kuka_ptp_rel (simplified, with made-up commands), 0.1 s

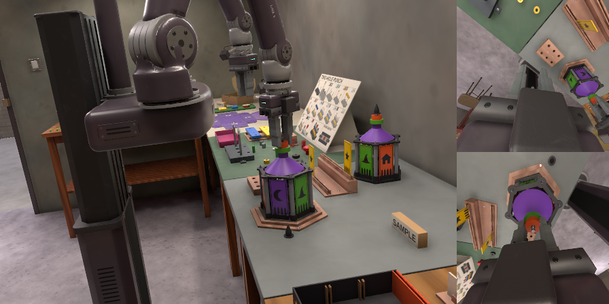R joints -36 21 38 104 0 17 100, 321 4 208, 0 0 -100, -90 -44 0, 27. L joints 32 2 30 122 0 26 -1, 291 332 298, 0 0 -100, 52 -85 0, 26. Torso joints 854. Base. Camera 84 -974 475, 9 96 -27, 99 -13 -11

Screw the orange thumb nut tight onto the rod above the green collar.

R: PTP_REL {A1 -0.01, A2 0.00, A3 -0.01, A4 0.00, A5 -0.05, A6 0.03, A7 0.13}
R: GRIP(42.0)
